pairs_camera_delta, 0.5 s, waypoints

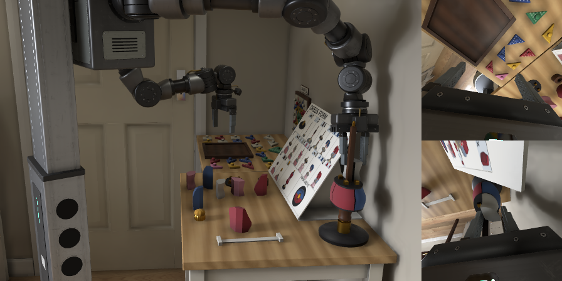R 372 52 1154, -1 100 3, 100 1 8, 40. L 51 -55 1773, -1 96 26, 53 23 -81, 110. Base. Camera 556, 1 -96 -26

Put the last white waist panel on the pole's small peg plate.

R: position x=-60 y=-35 z=+38 rotation rx=+8.3 ry=-1.4 rz=+1.1 grip=+10 | L: position x=+0 y=+0 z=+0 | base forward=+0 left=+0 turn_left=+0.0
